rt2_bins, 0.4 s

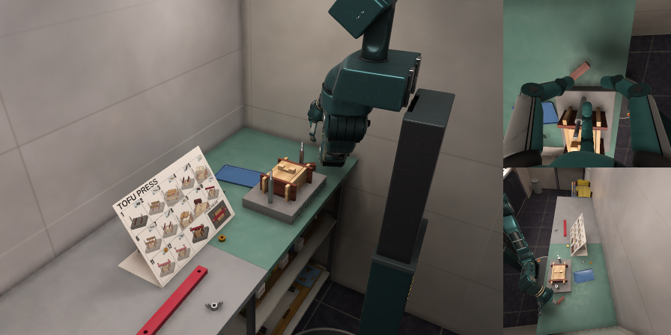R 321 -536 187, 6 -16 -98, -80 58 -15, 49, tips 0 -32 153, 28 16 153, -28 16 152. Base. Camera -171 987 1001, 40 -75 -53, -89 -47 -1

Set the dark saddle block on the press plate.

0 140 125 65 162 98 69 169 128 128 128 128 128 128 128 128 128 128 128 128
